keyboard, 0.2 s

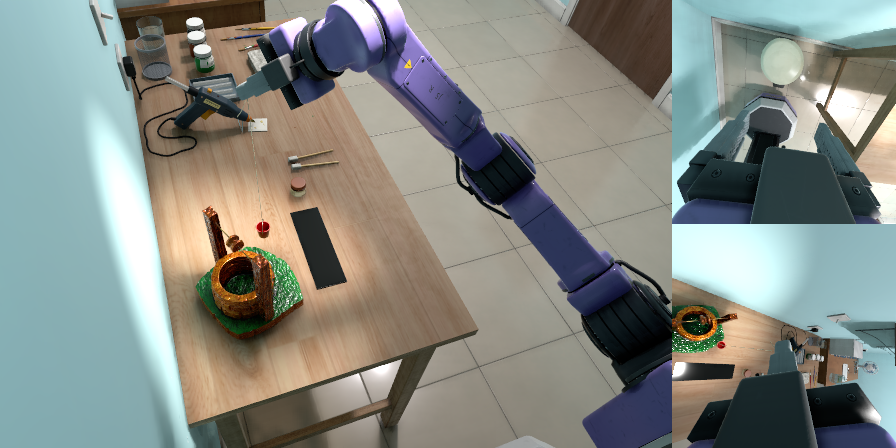R -98 431 573, -71 64 29, -47 -74 48, 0. L 121 689 9, 0 100 0, -33 0 94, 94. Camera 881, 4 79 62, 100 -5 0

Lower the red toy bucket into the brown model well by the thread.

R> s8
